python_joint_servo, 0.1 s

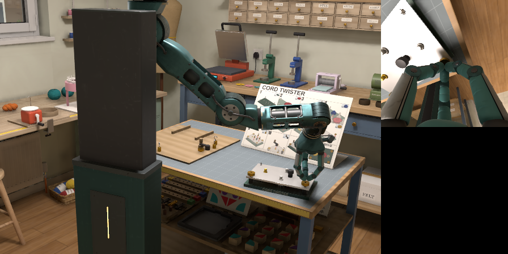R joints 74 42 55 40 -98 91, 288 -475 78, 0 0 -100, -94 -35 0, 2, tips 0 -10 151, 8 5 151, -7 4 151. Torso joints 767. Base. Camera -1104 -643 651, 88 37 -29, 40 -92 2
arm.servo_j([1.294, 0.737, 0.952, 0.704, -1.716, 1.584])
arm.gripper.move(0.002)
arm.move_thumb(0.000, -0.010, 0.151)
arm.move_index(0.008, 0.005, 0.151)
arm.move_middle(-0.007, 0.004, 0.151)
torso.move(0.767)
base.move(0.000, 0.000, 0.000)

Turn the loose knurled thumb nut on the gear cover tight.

arm.servo_j([1.294, 0.735, 0.954, 0.703, -1.714, 1.585])
arm.gripper.move(0.000)
arm.move_thumb(0.000, 0.000, 0.146)
arm.move_index(-0.004, -0.002, 0.144)
arm.move_middle(0.006, -0.003, 0.143)
